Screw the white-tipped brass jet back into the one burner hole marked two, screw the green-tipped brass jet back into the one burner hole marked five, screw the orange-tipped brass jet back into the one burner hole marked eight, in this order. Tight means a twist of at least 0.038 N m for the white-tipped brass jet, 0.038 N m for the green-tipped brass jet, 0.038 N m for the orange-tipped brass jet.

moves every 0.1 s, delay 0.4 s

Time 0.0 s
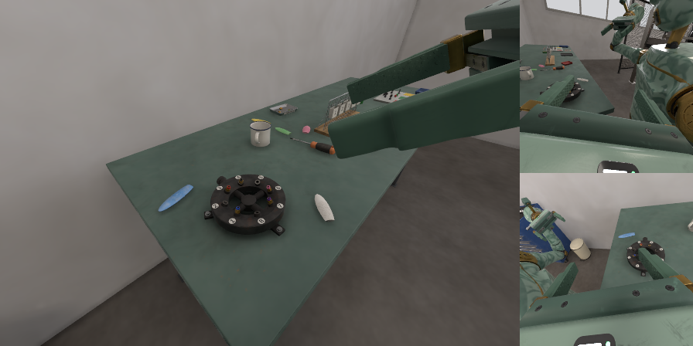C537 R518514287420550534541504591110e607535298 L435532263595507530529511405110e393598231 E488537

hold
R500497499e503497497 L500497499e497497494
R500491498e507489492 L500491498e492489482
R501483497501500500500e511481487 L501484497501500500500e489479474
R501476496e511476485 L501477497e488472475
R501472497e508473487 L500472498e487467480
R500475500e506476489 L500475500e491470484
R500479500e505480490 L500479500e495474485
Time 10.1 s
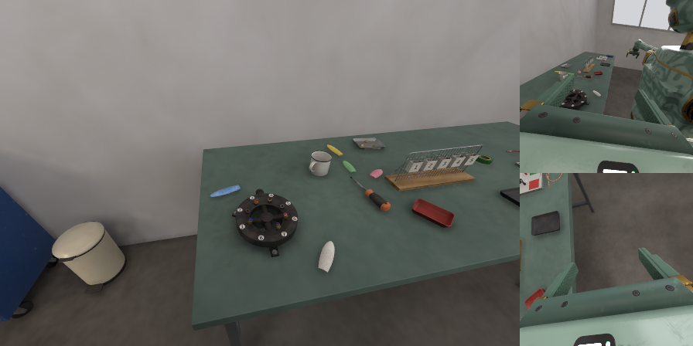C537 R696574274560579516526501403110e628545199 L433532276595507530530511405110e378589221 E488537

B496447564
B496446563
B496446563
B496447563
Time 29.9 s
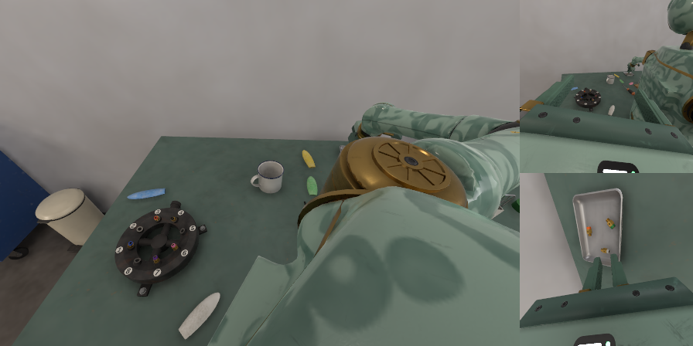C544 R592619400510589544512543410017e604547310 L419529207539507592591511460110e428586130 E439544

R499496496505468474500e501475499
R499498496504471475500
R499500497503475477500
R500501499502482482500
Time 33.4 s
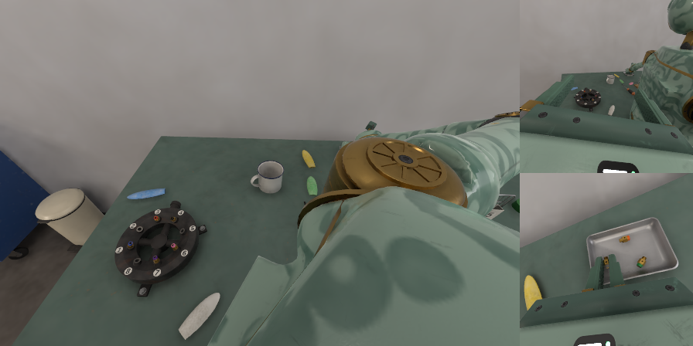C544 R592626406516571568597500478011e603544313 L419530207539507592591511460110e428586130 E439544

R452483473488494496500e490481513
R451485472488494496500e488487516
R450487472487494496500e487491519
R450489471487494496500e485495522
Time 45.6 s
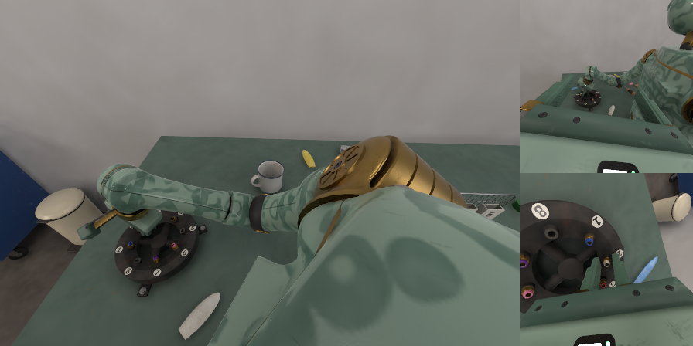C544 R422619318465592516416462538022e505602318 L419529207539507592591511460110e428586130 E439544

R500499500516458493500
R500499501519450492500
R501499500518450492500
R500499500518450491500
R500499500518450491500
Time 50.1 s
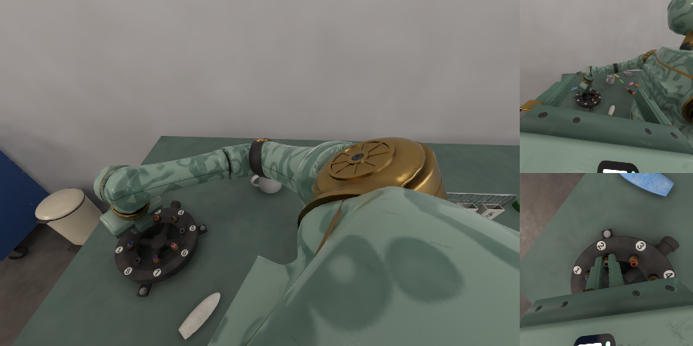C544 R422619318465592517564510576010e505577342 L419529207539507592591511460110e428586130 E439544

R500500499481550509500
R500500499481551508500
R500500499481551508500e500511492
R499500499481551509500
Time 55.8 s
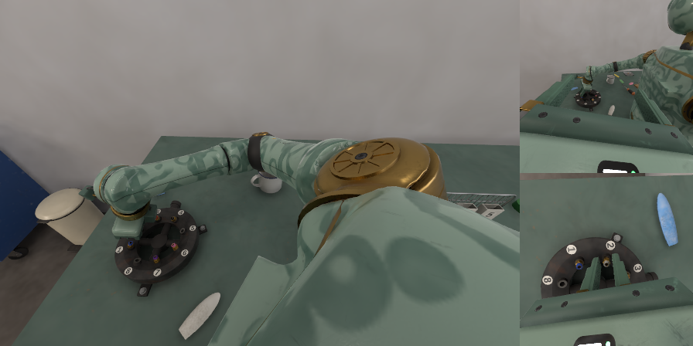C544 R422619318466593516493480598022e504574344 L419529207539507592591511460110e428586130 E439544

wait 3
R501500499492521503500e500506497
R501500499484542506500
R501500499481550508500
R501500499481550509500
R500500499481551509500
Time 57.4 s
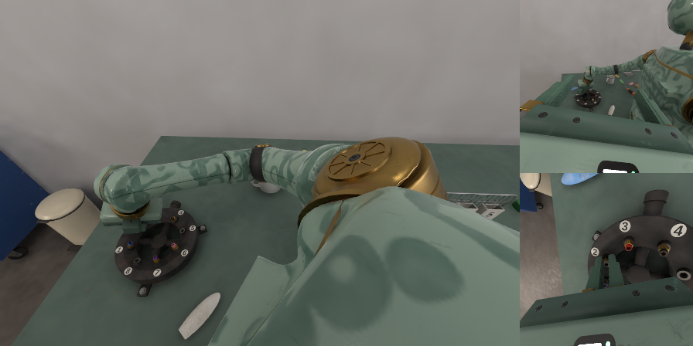C544 R422619318466593516593531518010e505581340 L419529207539507592591511460110e428586130 E439544

R499499499481551509500
R499499499481551509500
R499499499481551509500
R499499499481550509500
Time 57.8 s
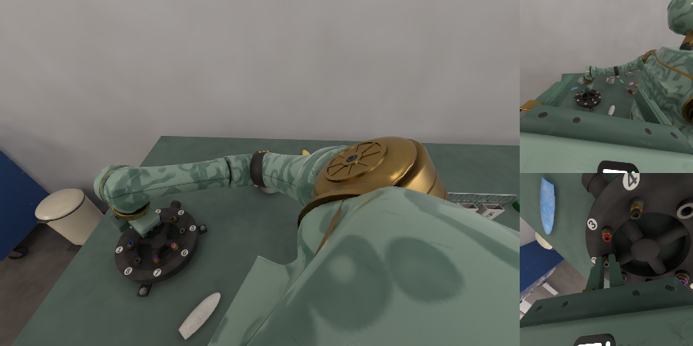C544 R422619318466593517573537442010e506584338 L419529207539507592591511460110e428586130 E439544

R499499500481550509500e501512489
R499499500481551509500
R499499500481551509500
R499499500481551509500
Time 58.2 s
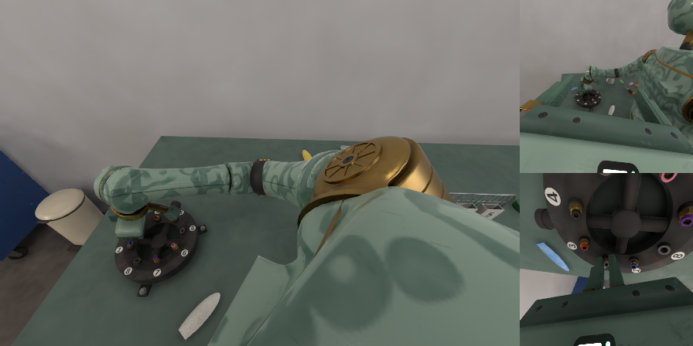C544 R422619318466593517507520402010e506588335 L419529207539507592591511460110e428586130 E439544

R499499500481551509500
R499500500481551509500e499514484
R500500501482551509500
R500500501482551509500
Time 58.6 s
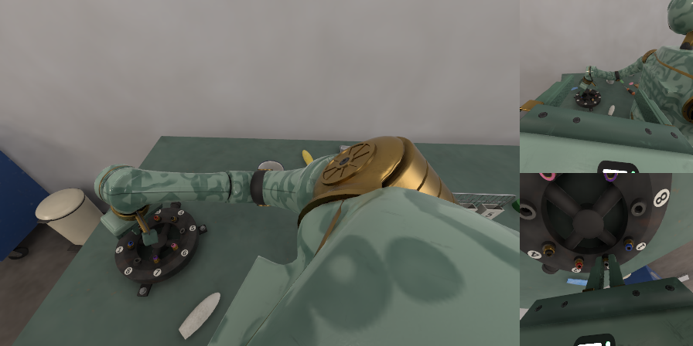C544 R422619318466593516438491422010e506593331 L419529207539507592591511460110e428586130 E439544

R500500501483547508512
R500500501489530505500
R500500500496511502500
hold
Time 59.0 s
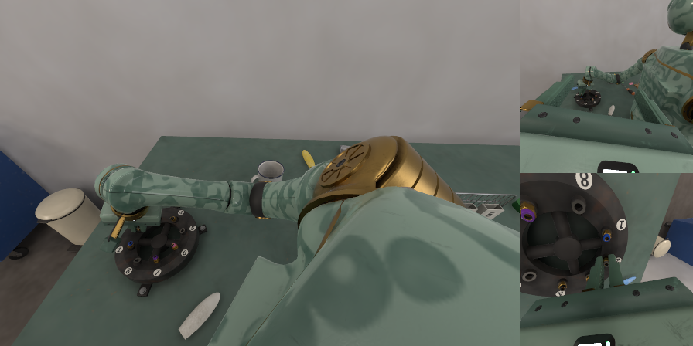C544 R422619318466593516406467490010e505598324 L419529207539507592591511460110e428586130 E439544

hold
hold
R501500500507479497500
R501499500515459493500
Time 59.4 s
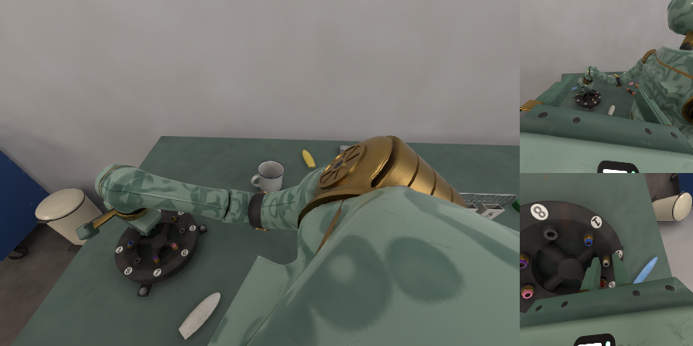C544 R422619318466593516416462538022e505601320 L419529207539507592591511460110e428586130 E439544

R500499500519450492500
R500499500518450492500
R501500500518450491500
R500499500518450491500
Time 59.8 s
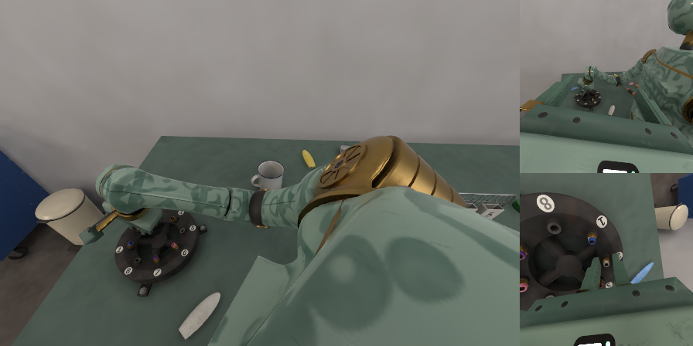C544 R422619318466592516409463517022e505600321 L419529207539507592591511460110e428586130 E439544

R500499500518449492500
R501499500518449492500
R501499500519450492500
R500499499519450492500
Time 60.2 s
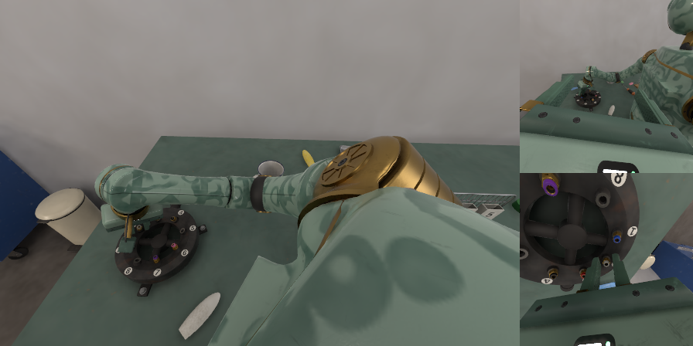C544 R422619318466593516421481442022e506595328 L419529207539507592591511460110e428586130 E439544

R500500500518450491500
R500500500518450491500
R501500500519450492500
R500499500519450492500
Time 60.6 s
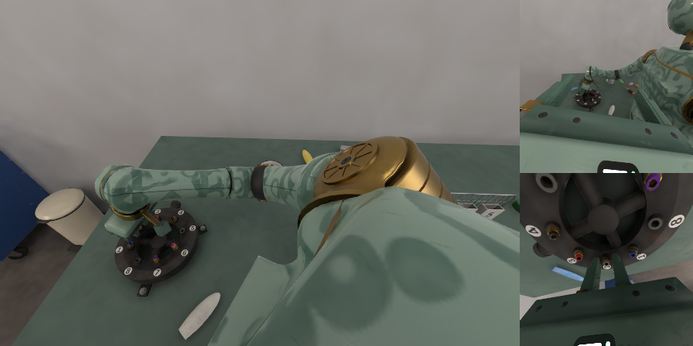C544 R422619318465592516482511402022e506590333 L419529207539507592591511460110e428586130 E439544

R500499500518450492500
R500499500518450491500
R501499499519449491500
R501499500519449492500
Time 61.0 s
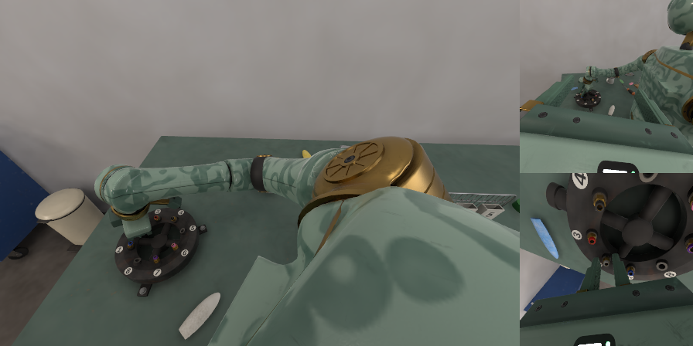C544 R422619318465592517554534423022e506586337 L419529207539507592591511460110e428586130 E439544

R500499500518450492500e501495503
R500499500518450492500
R500500499519450492500
R501500500519450492500
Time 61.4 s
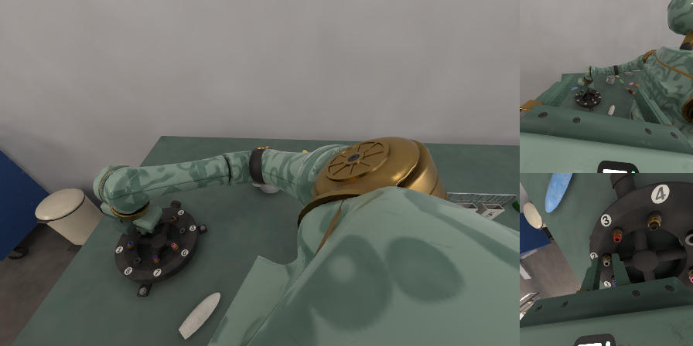C544 R422619318466593516593536491022e505582340 L419529207539507592591511460110e428586130 E439544

R500499500518450492500
R500499500518450491500
R501499500519450492500
R501500500517453493500
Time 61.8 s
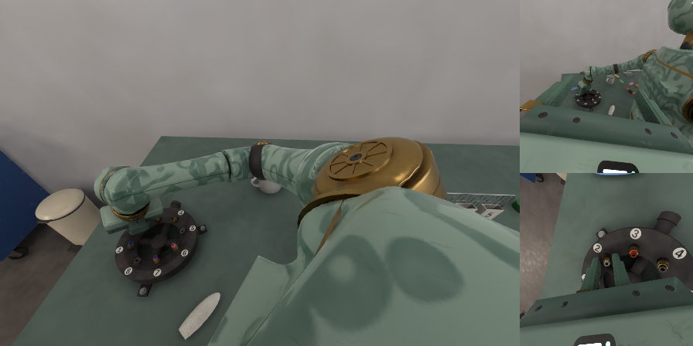C544 R422620318465592516575517564022e505579341 L419530207539507592591511460110e428586130 E439544

R500500500511470495500
hold
R500499499
R501499499500500500486
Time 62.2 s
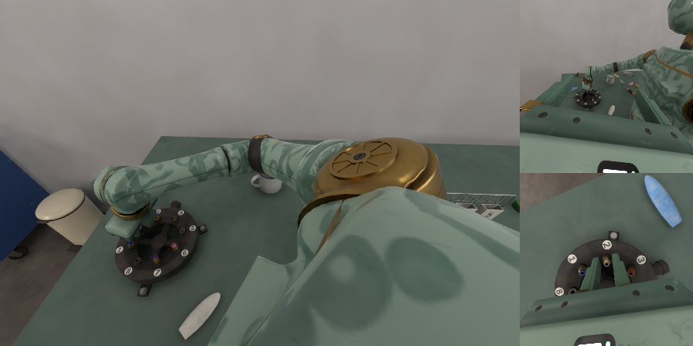C544 R422620318465592516512487598022e505576343 L419530207539507592591511460110e428586130 E439544

hold
hold
hold
hold
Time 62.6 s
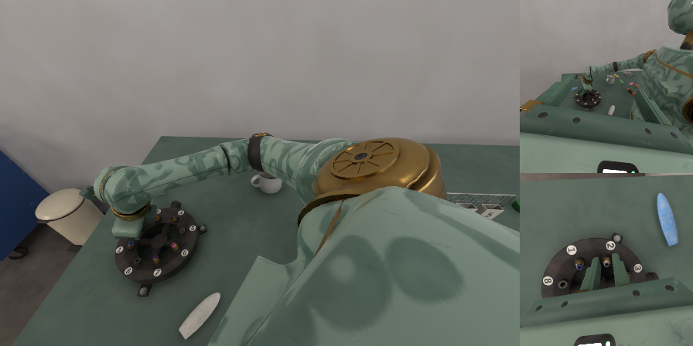C544 R422620318466593516494480598022e505575344 L419530207539507592591511460110e428586130 E439544

R500500499500500500497
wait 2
R500500499492521504500
R500500499484541507500
R500500499481549508500e501510496
R500500499481551509500
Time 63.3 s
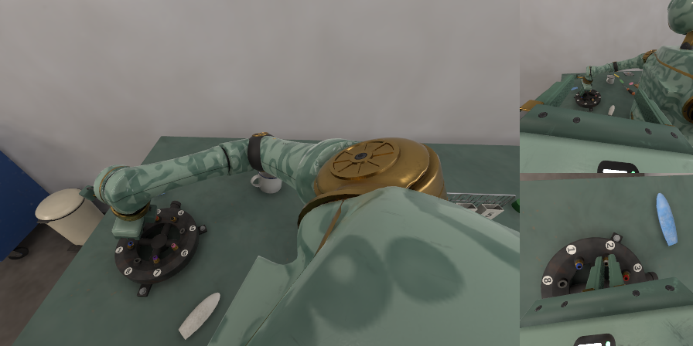C544 R422619318466592517494480598010e504574344 L419530207539507592591511460110e428586130 E439544

R500500499481551509500
R500500499481551509500
R500500499481551509500
R500500499481551508500
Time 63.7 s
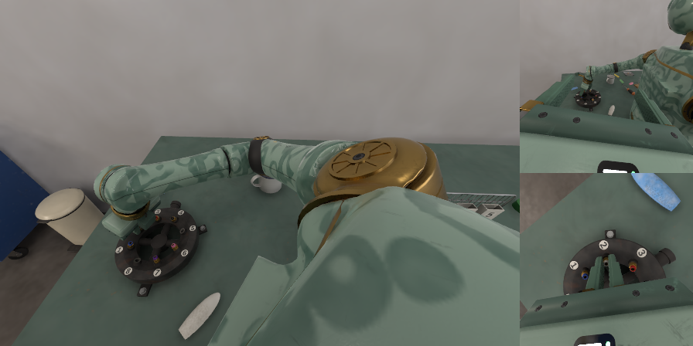C544 R422619318466593516548503587010e505576343 L419529207539507592591511460110e428586130 E439544

R500500499480551509500e501510493
R500500499481550509500
R500500499481550509500
R500500499481551509500
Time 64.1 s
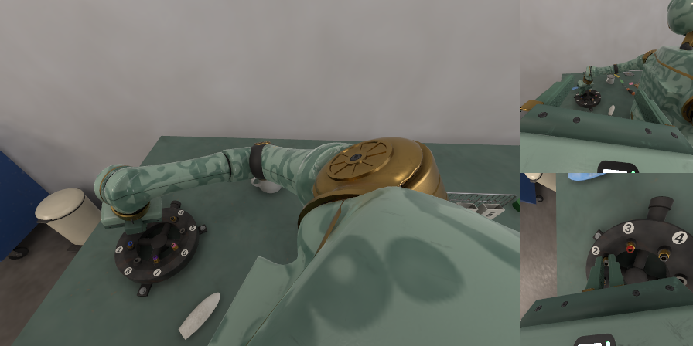C544 R422619318466592517592529527010e505579341 L419529207539507592591511460110e428586130 E439544

R500500499480551509500
R499500499480551509500
R499500500481551508500e500511491
R500500500481550508500
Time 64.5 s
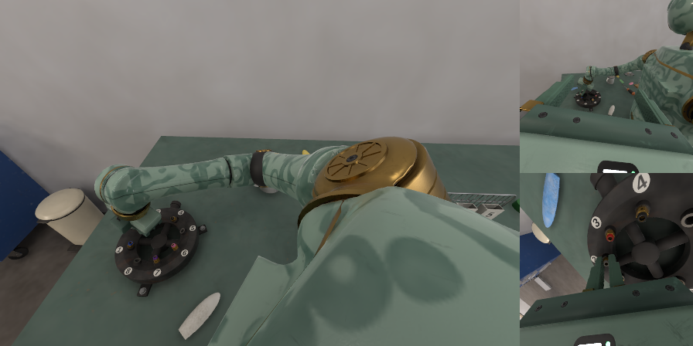C544 R422619318465592517578538451010e506583339 L419529207539507592591511460110e428586130 E439544

R500500500481550509500
R499500500481551509500
R499500500481551509500e500512488
R499500500481550509500
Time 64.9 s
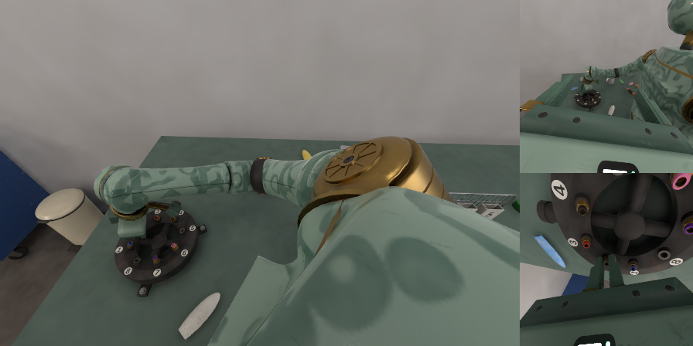C544 R422619318466593517517523404010e506587336 L419529207539507592591511460110e428586130 E439544

R500500500481550509500
R500500500481550509500
R500500500481550509500
R500500500481550509500
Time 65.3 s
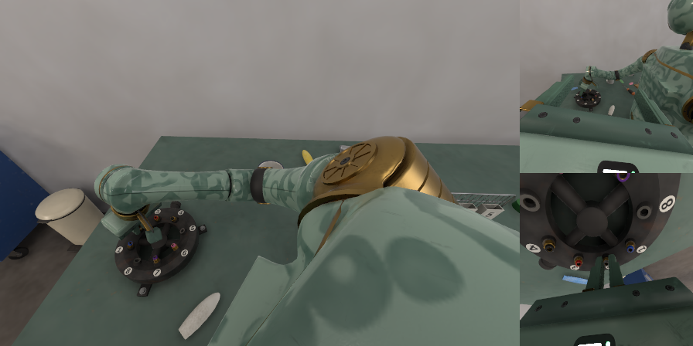C544 R422619318466593516444494417010e506591332 L419529207539507592591511460110e428586130 E439544

R500500500481550508500e497515480
R500500500483547508512
R500501500489530505500
hold
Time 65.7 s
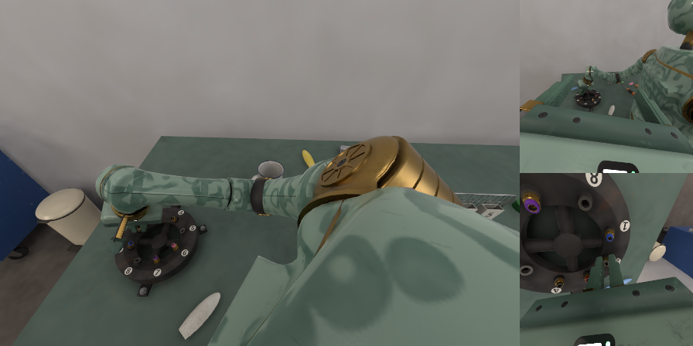C544 R422619318465592516407468481010e506596327 L419529207539507592591511460110e428586130 E439544

hold
hold
R500499500
hold
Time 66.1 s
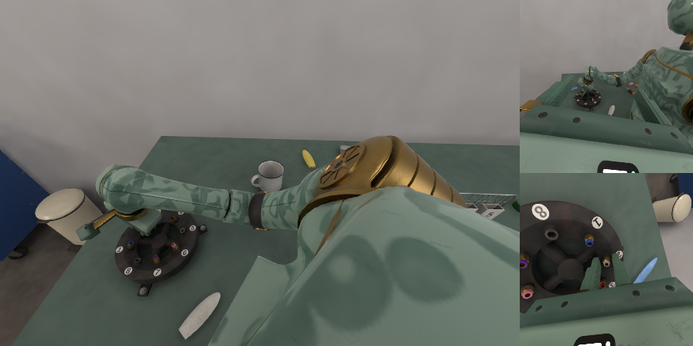C544 R422619318466593516416462538022e505601320 L419529207539507592591511460110e428586130 E439544

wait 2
R500499500508481497500
R500499500515461494500
R501499500517453492500
R501499500517453492500
R501499500517453492500
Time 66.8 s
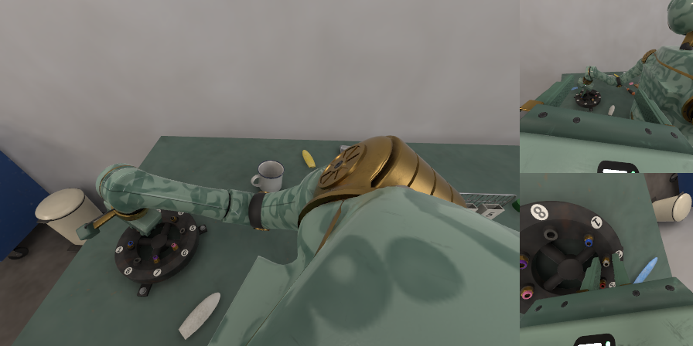C544 R422619318466593516416462538022e505601320 L419529207539507592591511460110e428586130 E439544

R500499500517452492500
R500500500517452492500
R500500500518453492500
R500499500518453492500
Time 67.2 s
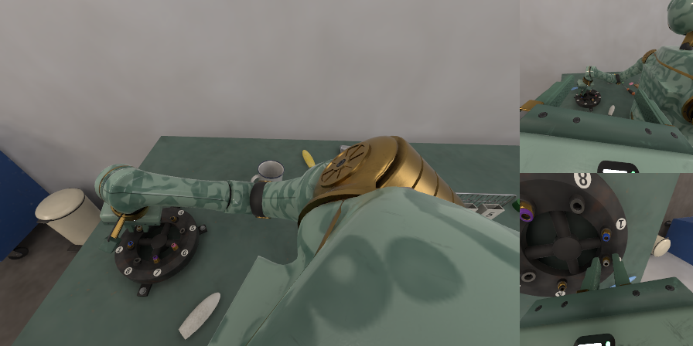C544 R422619318466592516409471472022e506596326 L419529207539507592591511460110e428586130 E439544

R501499500517452492500
R501499500517452492500
R501500500517453492500
R500499499517453492500
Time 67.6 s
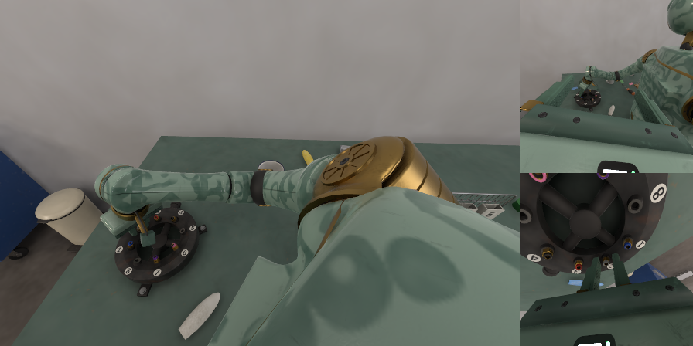C544 R422619318466592517448496414022e506592332 L419529207539507592591511460110e428586130 E439544

R500499500518453492500
R500499500518452492500
R500500500517452492500
R501500500517453492500
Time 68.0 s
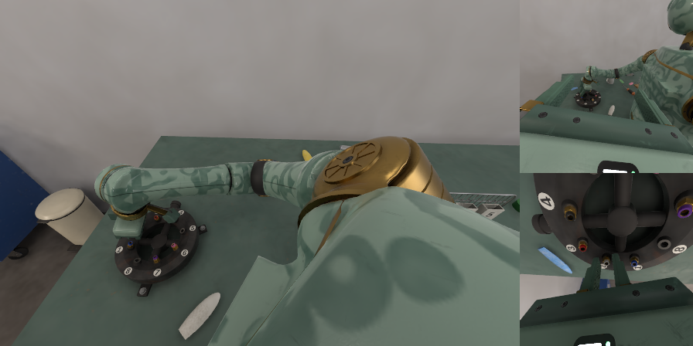C544 R422619318466593516517523404022e506587336 L419529207539507592591511460110e428586130 E439544

R501499500517453493500
R500499499518452493500
R500499500518452492500
R500499500518453492500
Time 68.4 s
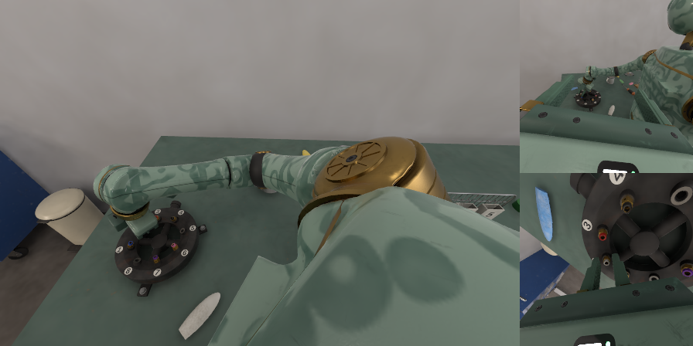C544 R422619318466593516576537447022e505583339 L419529207539507592591511460110e428586130 E439544

R501500500516456493500
R501500500510472495500
hold
R500499499
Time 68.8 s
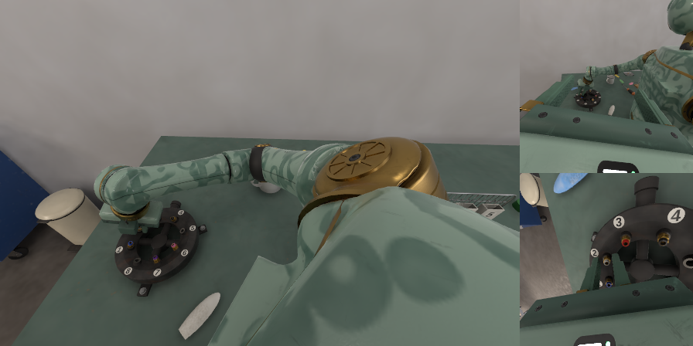C544 R422619318466592516593531519022e505580341 L419529207539507592591511460110e428586130 E439544

R500499499500500501487
R500499500
hold
R499499500500500500497
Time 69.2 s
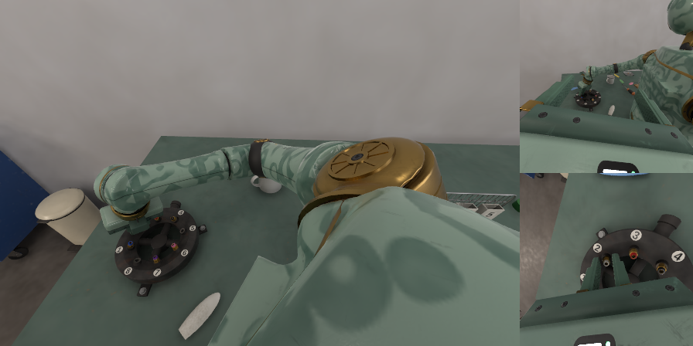C544 R422619318466593516578518560022e505578342 L419529207539507592591511460110e428586130 E439544

hold
hold
hold
hold
R499499500492522504500
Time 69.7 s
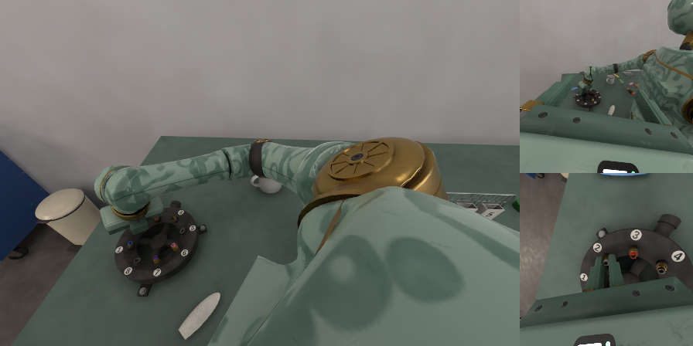C544 R422619318466593516578518560010e505578342 L419529207539507592591511460110e428586130 E439544

R499499500484543507500e501509494
R499499500481551509500
R500499500481552509500
R500500500481553509500
R500500500481553509500
R500500500481552509500
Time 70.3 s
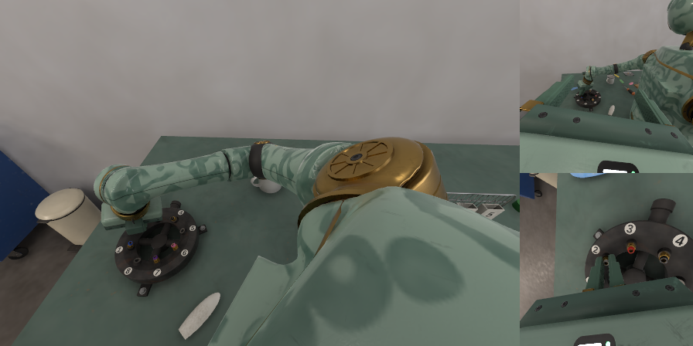C544 R422619318466593516591528532010e505580341 L419529207539507592591511460110e428586130 E439544

R500500500481551509500e501511492
R500500500480551509500
R500500500480552509500
R500500500481552509500
